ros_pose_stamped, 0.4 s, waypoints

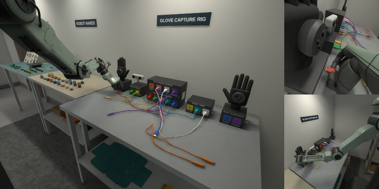R 715 242 29, 35 2 -93, -5 -100 -4, 2, tips 22 42 128, 24 71 130, 8 54 75, -13 52 67. Base. Camera -70 -559 467, 74 53 -40, 59 -81 1
pose: {position: {x: 0.7147, y: 0.2424, z: 0.0291}, orientation: {x: -0.983, y: 0.027, z: -0.180, w: 0.017}}
gripper: {position: 0.0016}
thumb: {thumb_x: 0.0220, thumb_y: 0.0418, thumb_z: 0.1278}
index: {index_x: 0.0242, index_y: 0.0713, index_z: 0.1305}
middle: {middle_x: 0.0081, middle_y: 0.0537, middle_z: 0.0753}
ring: {ring_x: -0.0135, ring_y: 0.0518, ring_z: 0.0669}
base: {forward: 0.0000, left: 0.0000, turn_left: 0.000}

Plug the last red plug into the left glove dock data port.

pose: {position: {x: 0.7259, y: 0.2452, z: 0.0308}, orientation: {x: -0.982, y: 0.053, z: -0.182, w: 0.019}}
gripper: {position: 0.0000}
thumb: {thumb_x: 0.0263, thumb_y: 0.0655, thumb_z: 0.1139}
index: {index_x: 0.0290, index_y: 0.0482, index_z: 0.1155}
middle: {middle_x: 0.0081, middle_y: 0.0537, middle_z: 0.0754}
ring: {ring_x: -0.0135, ring_y: 0.0517, ring_z: 0.0670}
base: {forward: 0.0001, left: 0.0000, turn_left: 0.000}
